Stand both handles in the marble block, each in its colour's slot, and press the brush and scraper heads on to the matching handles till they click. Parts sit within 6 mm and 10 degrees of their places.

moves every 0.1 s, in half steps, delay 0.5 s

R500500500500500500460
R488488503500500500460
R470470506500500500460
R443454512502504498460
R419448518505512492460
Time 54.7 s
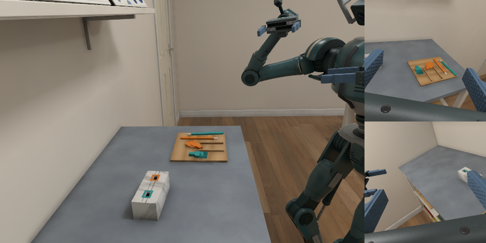C522 R585517507449516416416511553110e583573578 L594542429417514554556506583110e660605383

R401462523509520487468
R392488526511524487500
R392524526511526487500e505502510
R402556525511528485500e509524509
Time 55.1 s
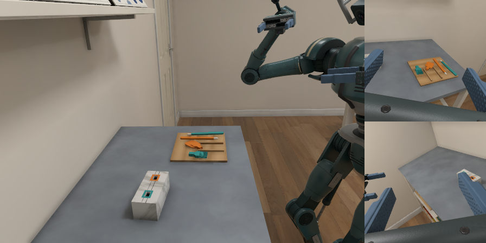C522 R579512508448517416417511554078e582569578 L594542429417514554556506583110e660605383

R415582522511528485500
R427596521511530485500
R439604519511530485500
R447608516513532485500
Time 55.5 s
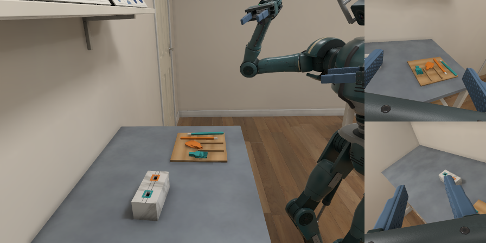C522 R557509513438528427427514567046e582563580 L594542429417514554556506583110e660605383

R455610515513532487500
R461612517511532487500e523542506
R465612517511532487500
R469614512511532487500
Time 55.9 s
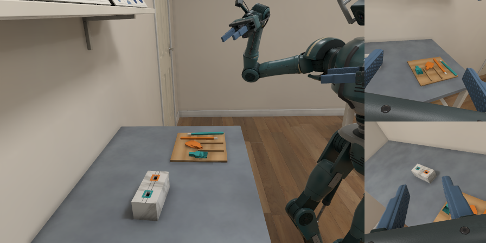C522 R541528517428541443444516582046e586571584 L594542429417514554556506583110e660605383

R473614512511532489500
R475616512509532491500
R477614514509530491500
R481614511509530491500e512526495
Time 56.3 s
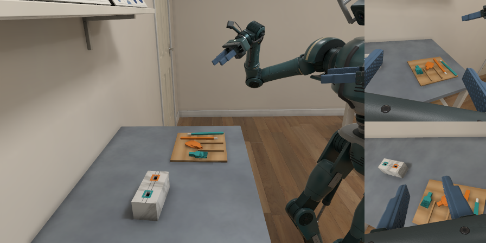C522 R531554521422554468469512594046e590580586 L594542429417514554556506583110e660605383

R485610509510528493500e508512499
R489606511510526493500e504504502
R493588509508522495500e500500502
R496566506504514498500e498496502
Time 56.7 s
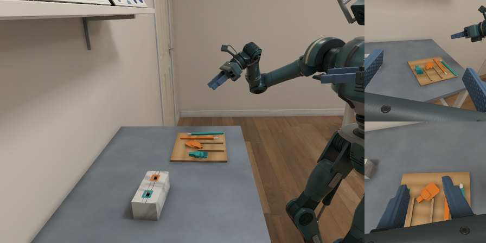C522 R526576523421560487490507599046e594588585 L594542429417514554556506583110e660605383

R498536502502508498500e498494502
R500514502
hold
hold
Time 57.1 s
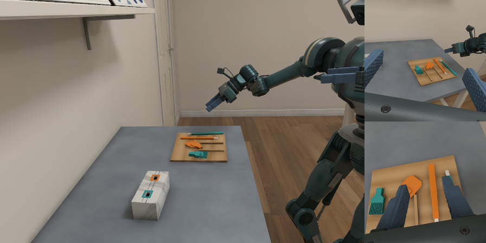C522 R523598525423564506509501600046e595589585 L594542429417514554556506583110e660605383

R496500500500500500494
R480510501
R462526501
R444546500e491502487
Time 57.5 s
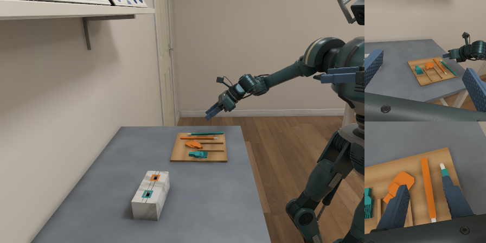C522 R523602525424564510513500599046e595589585 L594542429417514554556506583110e660605383

R436558501500500500500e485494485
R452554502e487490491
R476540502e492488499
R492522501e496492502
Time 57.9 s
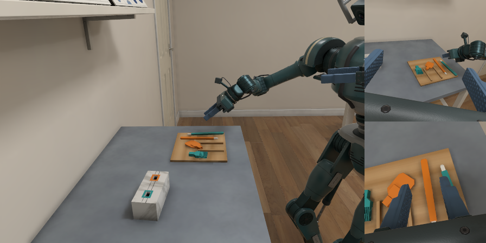C522 R519605525424564510513500599040e595589584 L594542429417514554556506583110e660605383

hold
R500502500500502500500
hold
R500500500500500500500
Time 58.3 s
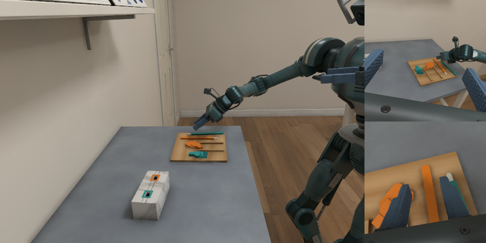C522 R509616526424564510513500599040e592588582 L594542429417514554556506583110e660605383

R500502500500500500489
R500516500e498494504
R500530500e496488504
R498536502e494486504
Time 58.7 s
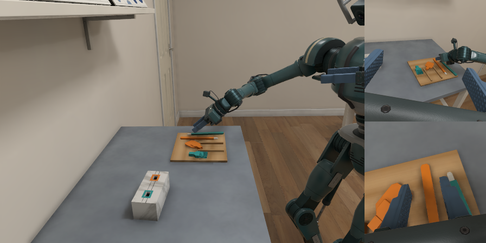C522 R509617526424564511514500599040e592588582 L594542429417514554556506583110e660605383

R500538500e494486502
R500532500e494488502
R500520500e496490500
R500510500e498496500
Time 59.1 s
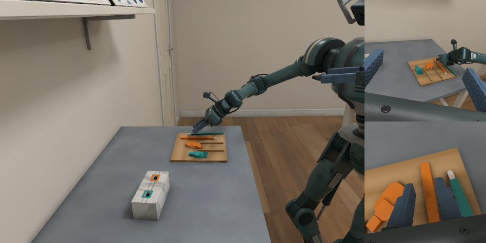C522 R509621526424564511514500599029e592586583 L594542428417514554556506583110e660605383

R500504502e500500500
hold
R500500500
hold
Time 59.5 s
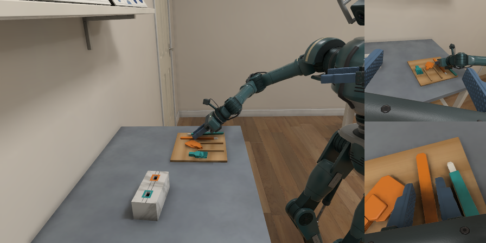C522 R509627526424564511514500599029e591584583 L594542429417514554556506583110e660605383

hold
hold
R500500498
hold
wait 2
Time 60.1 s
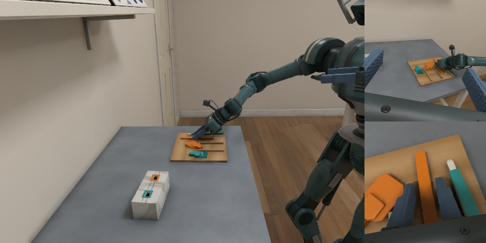C522 R509627526424564511514500599029e591584583 L594542429417514554556506583110e660605383

R500498500500500500471
hold
R500500500
hold
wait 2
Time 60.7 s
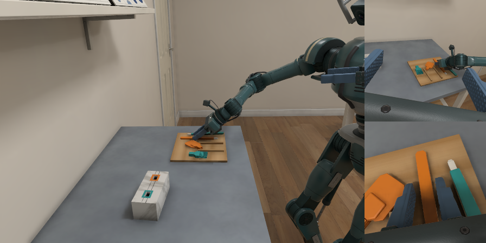C522 R509627525424564511514500599026e590584583 L594542429417514554556506583110e660605383

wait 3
R500480500
R500454500
R498420500
R500402500
R500390498e484456505
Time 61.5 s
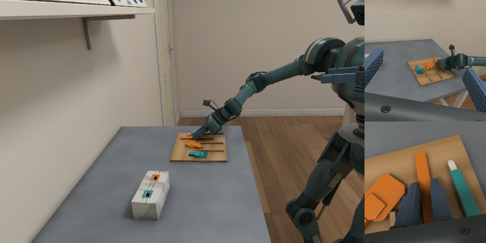C522 R509627525424564511514500599016e590584583 L594542429417514554556506583110e660605383

R498392500e482454501
R498396500
R500406500
R500428500
